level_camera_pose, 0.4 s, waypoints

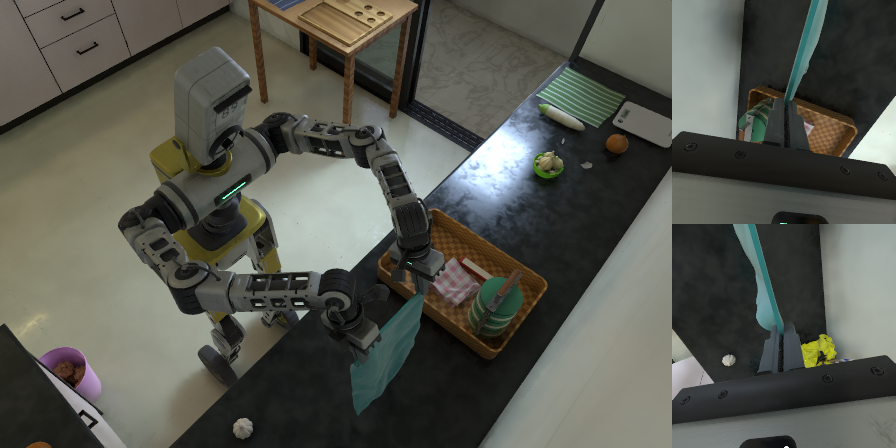R 71 1012 394, 26 94 -22, 70 -34 -63, 3. L 212 1012 553, 24 95 -20, -72 31 62, 3. Base. Camera 1386, 2 81 58, 100 -2 0
R518753348526594478570466437003 L553753388524595480428531562003 B500500500

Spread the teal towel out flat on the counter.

R527761340539585465563448443000 L563761380537587468435549558000
